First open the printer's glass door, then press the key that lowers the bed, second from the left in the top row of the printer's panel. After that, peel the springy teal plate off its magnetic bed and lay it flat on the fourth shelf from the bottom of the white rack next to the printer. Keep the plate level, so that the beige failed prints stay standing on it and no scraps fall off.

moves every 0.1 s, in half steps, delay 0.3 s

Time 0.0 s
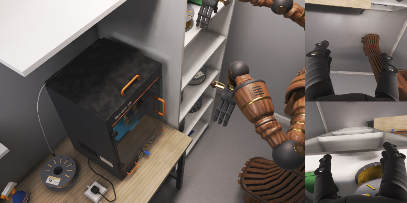C550 R564722571500600500442500418126t500425645i523574647m500574647r477574647e643693552 L573753445500600500558500582126t500576645i523426647m500426647r477426647e602714367

hold
R498500491496502501500
R493500478487506503500
R489498467478510505500
R485496457471514508500
R484492455470514507500 L502498500
R486488454468514507500
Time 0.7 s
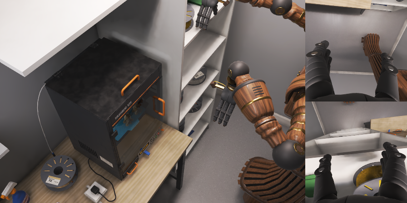C550 R563722568498600494440494420126t500425645i523574647m500574647r477574647e642695553 L573753445500600500558500582126t500576645i523426647m500426647r477426647e602714367

R485486457466512506500
R485480459466512506500e490530516
R484478465466512506500e487540520
R485476470466510506500e494524517
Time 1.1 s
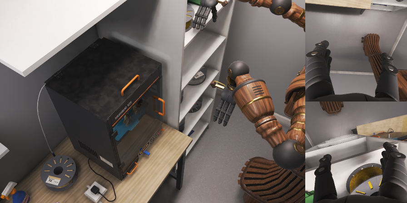C550 R559720558491595471433473431126t500425645i523574647m500574647r477574647e642695554 L573753445500600500558500582126t500576645i523426647m500426647r477426647e603713367

R486472474466510506500
R487468478466508506500
R489464487465506508500
R487462495466506513500e498518526
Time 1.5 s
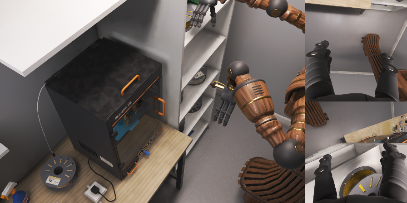C550 R555715550484584449429454447126t500425645i523574647m500574647r477574647e641701558 L573753445500600500558500582126t500576645i523426647m500426647r477426647e603713367

R486464507468504515500e495550532
R490468518471502520500e491560537 Le496508499
R493474531476502525500
R501482539482502531500
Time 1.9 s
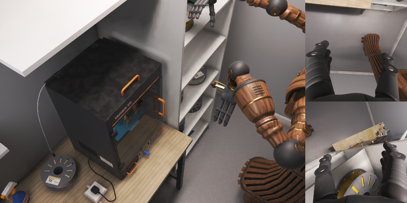C550 R553707547475567430431437464126t500425645i523574647m500574647r477574647e641702562 L573753445500600500558500582126t500576645i523426647m500426647r477426647e603713367

R510488544492502533500
R519496542500504535500
R525504535508504535500
R529510523513506532500
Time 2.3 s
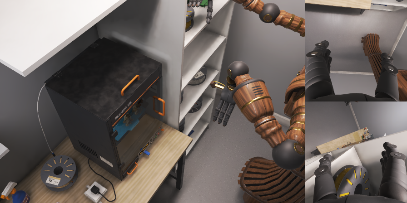C550 R551702554462549422446419476126t500425645i523574647m500574647r477574647e640717570 L572753445500600500558500582126t500576645i523426647m500426647r477426647e602714367

R539504507516508528500
R550498487517508525500
R558484464512508517500
R561472443504506507500
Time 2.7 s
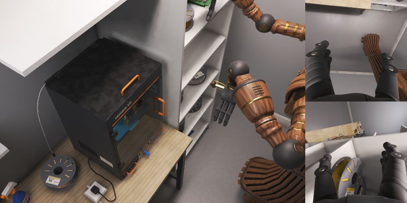C550 R557703561447543427466410472126t500425645i523574647m500574647r477574647e641736575 L573753445500600500558500582126t500576645i523426647m500426647r477426647e602714367

R552466436498504500500
R538470443493502494500
R521482464
R507492487
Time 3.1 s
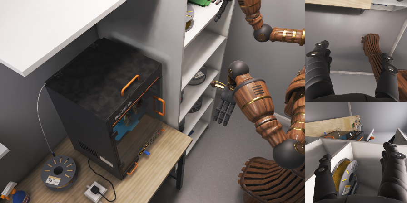C550 R569699552438542434474409467126t500425645i523574647m500574647r477574647e640749571 L573753445500600500558500582126t500576645i523426647m500426647r477426647e602713367

R502498500
hold
hold
hold
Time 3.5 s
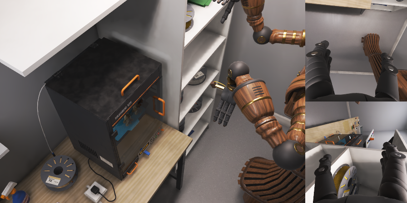C550 R572695545438541433471409470126t500425645i523574647m500574647r477574647e639749567 L573753445500600500558500582126t500576645i523426647m500426647r477426647e602714367

hold
R500498498
hold
R502498500
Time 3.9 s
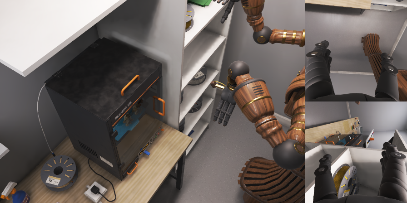C550 R573695546439541433471409470126t500425645i523574647m500574647r477574647e639749567 L573753445500600500558500582126t500576645i523426647m500426647r477426647e602713367

hold
hold
hold
L502500500500498498500
L503504507503496497500
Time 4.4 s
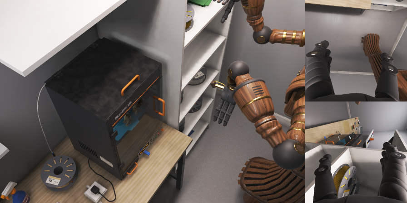C550 R573695546439541433471409470126t500425645i523574647m500574647r477574647e639749567 L573753445500600500558500582126t500576645i523426647m500426647r477426647e602714367

L505506514508494494500
L509510521511490488500
L510514525512484484500
L513516530515480481500
L517514539518476476500e485530505
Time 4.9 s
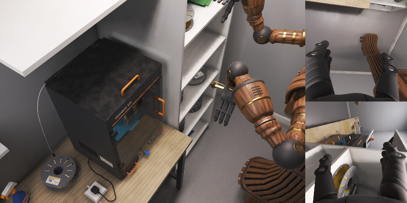C550 R573695546439541433471409470126t500425645i523574647m500574647r477574647e639749567 L573753446503600503555496583126t500576645i523426647m500426647r477426647e602715367

L520514546520472470500e491512504
L521512548519468465500e488524505
L522510553520466460500
L522506555519462453500
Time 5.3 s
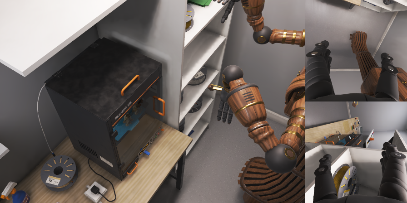C550 R573695545439541433471409470126t500425645i523574647m500574647r477574647e639749567 L577757454517597515541479589126t500576645i523426647m500426647r477426647e599721368

L520502556517458446500
L513496559516454442500
L509492558513452435500
L503486556511452429500e493562511
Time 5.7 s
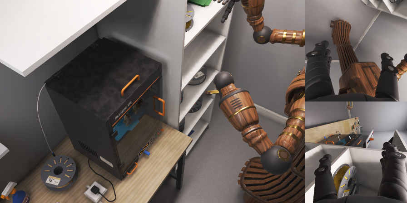C550 R573695546439541433471409470126t500425645i523574647m500574647r477574647e639749567 L582759465539585535507459591126t500576645i523426647m500426647r477426647e596728369

L493482554508454422500e496578507
L482482549506454415500e502572509
L469484542503456410500
L459488535502458406500
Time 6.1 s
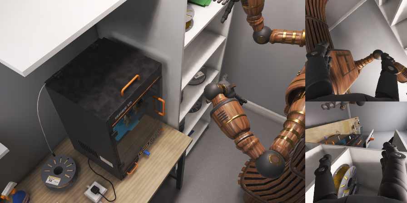C550 R573695546439541433471409470126t500425645i523574647m500574647r477574647e639749567 L585757479557556560454461580126t500576645i523426647m500426647r477426647e594739371

L446492528501460402500
L436500520500464397500
L425512511500470395500
L419526501503472394500
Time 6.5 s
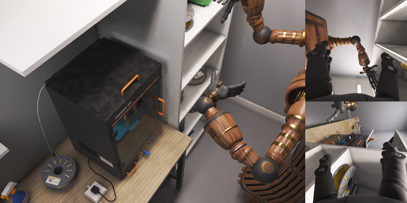C550 R573695545439541433471409470126t500425645i523574647m500574647r477574647e639749567 L578752489557514581418506557126t500576645i523426647m500426647r477426647e596755373

L416540492505476392500
L413554484507478393500
L417566476509482395500
L425578470512484398500
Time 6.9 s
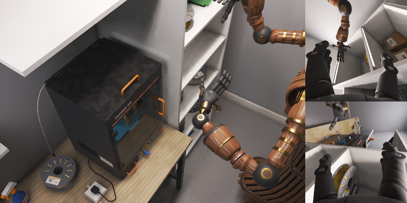C550 R573695546439541433471409470126t500425645i523574647m500574647r477574647e639749567 L562754492531477592438569538126t500576645i523426647m500426647r477426647e601769374

L432590465515484403500
L439598461516484407500
L450602459519486412500
L461606458519486418500
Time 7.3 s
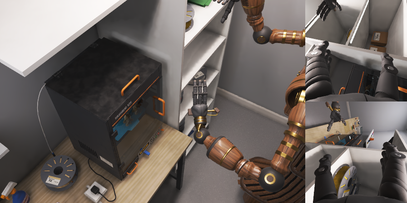C550 R573695546439541433471409470126t500425645i523574647m500574647r477574647e639749567 L542768487491462592502592538126t500576645i523426647m500426647r477426647e610780375

L471604456520488425500
L479598458521488431500
L488592462519486439500
L496586464517488446500
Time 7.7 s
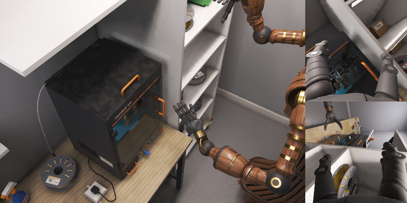C550 R573695546439541433471409470126t500425645i523574647m500574647r477574647e639749567 L530791477457468584553566553126t500576645i523426647m500426647r477426647e620789376

L501576469517490455500
L502564474513490462500
L503552478509492469500
L504538484509494478500
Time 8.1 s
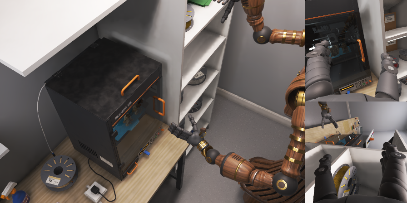C550 R573695546439541433471409470126t500425645i523574647m500574647r477574647e639749567 L526810469439480576570531564126t500576645i523426647m500426647r477426647e628793376

L504524491506496485500
L503510495502498492500
L500502498
hold
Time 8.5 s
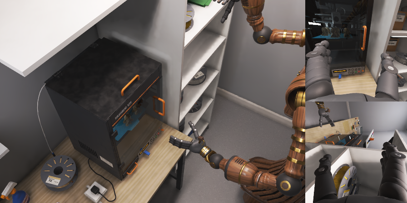C550 R573695545439541433471409470126t500425645i523574647m500574647r477574647e639749567 L527825463429491570570503571126t500576645i523426647m500426647r477426647e632796377

hold
hold
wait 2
L502498500
hold
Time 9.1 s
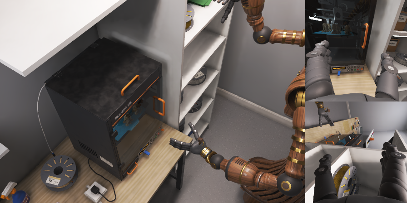C550 R573695546439541433471409470126t500425645i523574647m500574647r477574647e639749567 L527826463428493569570500572126t500576645i523426647m500426647r477426647e633796377

L500498500
L500498500
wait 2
R500502498
R500510498e500510500 L500498500e496502493
R502518500e500520502 Le491502486
R500526500e500526502 L500498500e488502481
R500530500e500530502 Le485502478
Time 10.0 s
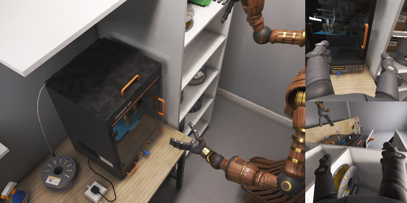C550 R573695545439541433471409470126t500425645i523574647m500574647r477574647e639750567 L527826463428493569570500572126t500576645i523426647m500426647r477426647e633795377

R500534500e500534502 Le481502475
R502534500e500536502 Le479498476
R502536500e500536500 Le479496476
R500536500e500536500 Le476494478
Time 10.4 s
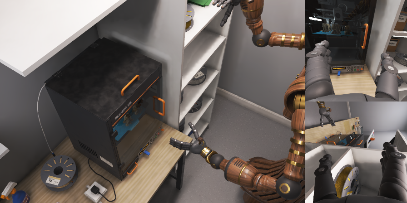C550 R573701545439541433471409470126t500425645i523574647m500574647r477574647e639755567 L527826463428493569570500572126t500576645i523426647m500426647r477426647e630796373

R500532500e500532500 L502500500e476492480
R500526498e500528500 Le479490485
R502520500e500522500 Le482492490
R502514500
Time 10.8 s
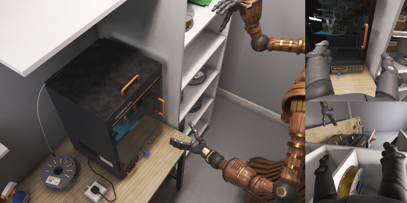C550 R573709546439541433471409470126t500425645i523574647m500574647r477574647e639764567 L527826463428493569570500572126t500576645i523426647m500426647r477426647e625795368

L500500498
L502500499
hold
hold
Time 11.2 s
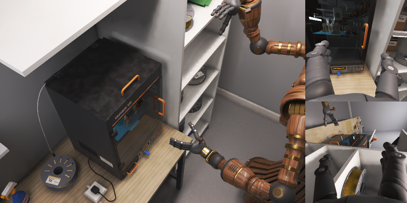C550 R573714546439541433471409470126t500425645i523574647m500574647r477574647e639768567 L527826463428493569570500572126t500576645i523426647m500426647r477426647e621793365

hold
L496500509t500492500i500508500m500508500r500508500
L491500520501502502500t500488500i500512500m500512500r500512500
L487502528t500489500i500511500m500511500r500511500
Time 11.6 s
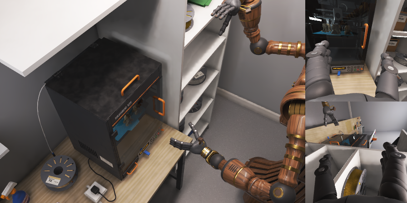C550 R573714546439541433471409470126t500425645i523574647m500574647r477574647e639768567 L527826463428493569570500572126t500576645i523426647m500426647r477426647e621793365

L484504531501502502500t500491499i500511499m500511499r500511499
L484502533t500493500i500511500m500511500r500511500
L484502533501502502500t500494500i500511500m500511500r500511500
L486502534503502503500t500494500i500512500m500512500r500512500
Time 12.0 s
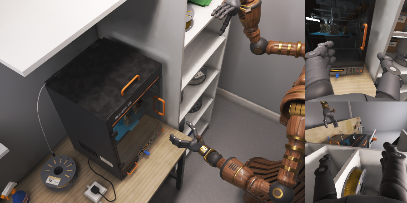C550 R573714545439541433471409470126t500425645i523574647m500574647r477574647e639768567 L525826467429492570570500571109t500565645i523438647m500438647r477438647e624801369

L486504534t500493500i500512500m500512500r500512500
L486502534502502500500t500492500i500512500m500512500r500512500
L484502533501502502500t500491499i500512500m500512500r500512500
L484502533501502502500t500490499i500512500m500512500r500512500
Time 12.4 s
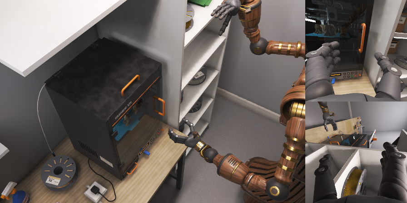C550 R573714546439541433471409470126t500425645i523574647m500574647r477574647e639768567 L521827475430489571571500570088t500558646i523452647m500452647r477452647e626813378

L486502534501502502500t500490500i500505500m500505500r500505500
L486502534501502502500t500489500i500505500m500505500r500505500
L484500533501502502500t500490500i500503500m500503500r500503500
L482500531t500488500
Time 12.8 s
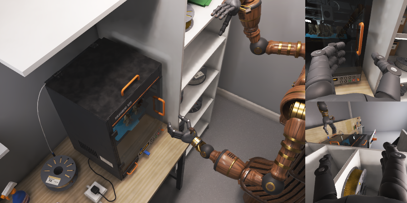C550 R573714546439541433471409470126t500425645i523574647m500574647r477574647e639768567 L518828483431487571572500569065t500549645i523465647m500465647r477465647e626822389

L482498531502502500500t500497500i500503500m500503500r500503500
L484498525t500487498i500508499m500508499r500508499
L487498521t500498500i500501500m500501500r500501500
L488498518500500502500t500487498i500505499m500505499r500505499
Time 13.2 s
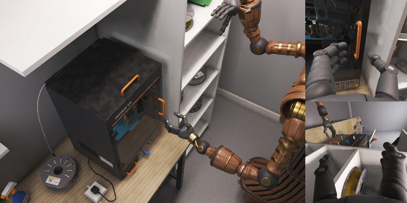C550 R573714546439541433471409470126t500425645i523574647m500574647r477574647e639768567 L514828490432485572573500569051t500537645i523469647m500469647r477469647e624827398

L488496518t500500501i500497500m500497500r500497500
L488498516
L488496516
L488496516t500502500
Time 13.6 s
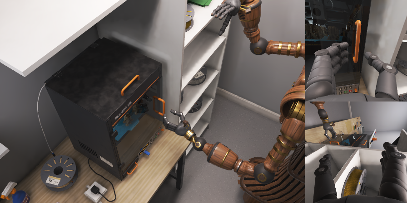C550 R573714546439541433471409470126t500425645i523574647m500574647r477574647e639768567 L511828495433484572573500568039t500529644i523473646m500473646r477473646e622830406

L486496517
L486496517502500500500
L486496515
L486496515
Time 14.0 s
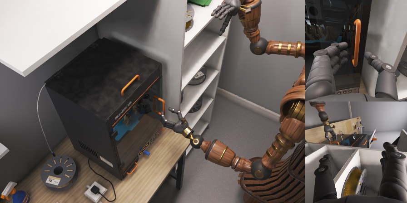C550 R573714546439541433471409470126t500425645i523574647m500574647r477574647e639768567 L508827498433484572573500568044t500531645i523470646m500470646r477470646e620831410

L487496513
L492496508
hold
hold
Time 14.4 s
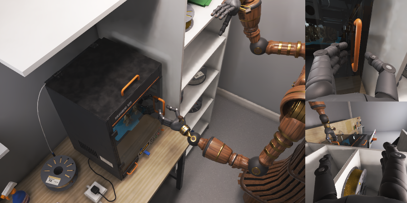C550 R573714546439541433471409470126t500425645i523574647m500574647r477574647e639768567 L505826502433483572573500568044t500532645i523470646m500470646r477470646e618831416

Lt500496500i500504500m500504500r500504500
Lt500488500i500511500m500511500r500511500
Li500511500m500511500r500511500
Lt500492498i500503499m500503499r500503499
Lt500498500i500502500m500502500r500502500
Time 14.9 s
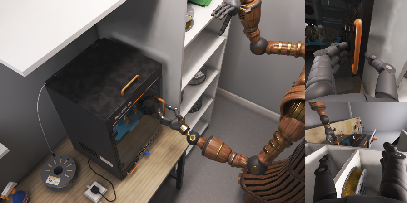C550 R573714546439541433471409470126t500425645i523574647m500574647r477574647e639768567 L504826503433483572573500568041t500530645i523472646m500472646r477472646e617831417

Lt500493498i500503499m500503499r500503499
Lt500483494i500510498m500510498r500510498
Lt500499500i500500501m500500501r500500501
Lt500490497i500505499m500505499r500505499
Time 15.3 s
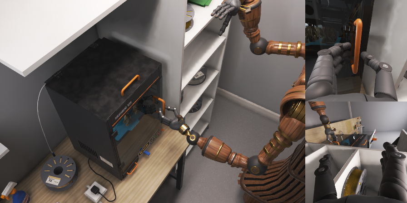C550 R573714546439541433471409470126t500425645i523574647m500574647r477574647e639768567 L504826503433483572573500568025t500521644i523479646m500479646r477479646e617831417

Lt500506503i500498502m500498502r500498502
Li500499501m500499501r500499501
L498500500t500508503
L498498501t500504501
hold
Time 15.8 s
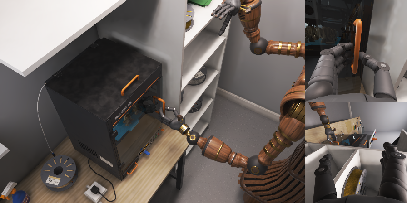C550 R573714546439541433471409470126t500425645i523574647m500574647r477574647e639768567 L504826503433483572573500568012t500514643i523484646m500484646r477484646e617831417

L500498502
Lt500499500
Lt500495500i500505500m500505500r500505500
hold
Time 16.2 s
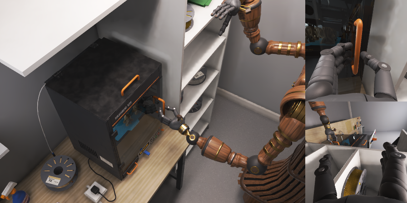C550 R573714546439541433471409470126t500425645i523574647m500574647r477574647e639768567 L503826503433483572573500568020t500520645i523482647m500482647r477482647e616831417

Lt500495500i500505500m500505500r500505500
Lt500495500i500506500m500506500r500506500
Lt500495500i500505500m500505500r500505500
Lt500495500i500506500m500506500r500506500
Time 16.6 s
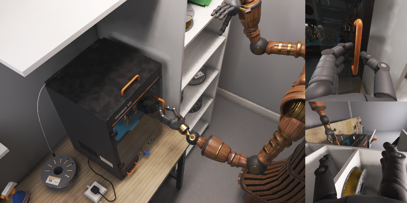C550 R573714546439541433471409470126t500425645i523574647m500574647r477574647e639768567 L503826503433483572573500568014t500517645i523485647m500485647r477485647e616831418

Lt500495500i500506500m500506500r500506500
Lt500495498i500503499m500503499r500503499
Lt500484491i500509495m500507496r500507496
Lt500474484i500514492m500512493r500512493
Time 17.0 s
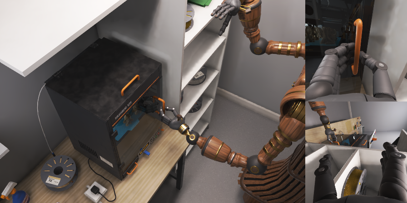C550 R573714546439541433471409470126t500425645i523574647m500574647r477574647e639768567 L503826503433483572573500568004t500512645i523491647m500491647r477491647e616831418

Lt500472481i500516491m500514492r500513493
Lt500473483i500517491
Lt500476485m500512494r500506497
R502498492
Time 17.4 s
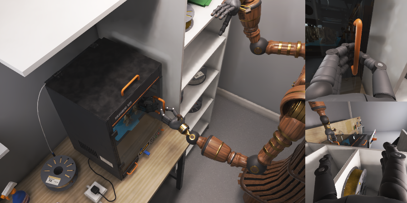C550 R573714546439541433471409470126t500425645i523574647m500574647r477574647e639768567 L503826504433483572573500568000t500508644i523493646m500495645r477499644e616831418

Lt500478486i500516492
L506500485
L515500479t500478487
L526500469500502500500
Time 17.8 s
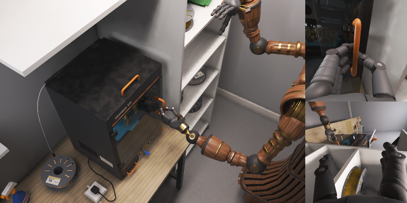C550 R573714546439541433471409470126t500425645i523574647m500574647r477574647e639768567 L503826505433483572573500568000t500505642i523494645m500496645r477502642e616832419

R504496493500500500500 L535500457500506502500r500506497
L540498452501508502500t500480487i500507497m500516493
L541498448501508502500
L543498442501508502500i500507497
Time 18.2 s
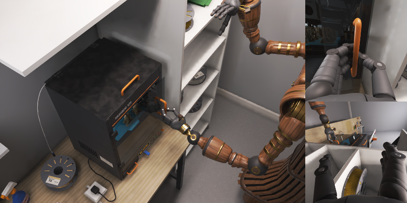C550 R573715546439541433471409470126t500425645i523574647m500574647r477574647e639769567 L506826502433483572574499568000t500502641i523501642m500493646r477504641e618831415

L542498436501508502500m500518492r500501500
L543498430503510503500t500479487
L542500426503510503500
L540500419503510503500i500508496r500501500
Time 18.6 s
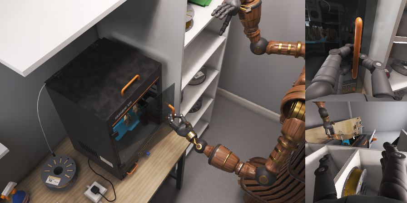C550 R573714546439541433471409471126t500425645i523574647m500574647r477574647e639768567 L515826493437482576577500564000t500502641i523502643m500492646r477508639e623827399

L537500414503510503500i500508495
L533500411503510503500i500509495m500520491
L530500408501512502500
L525500405501512502500
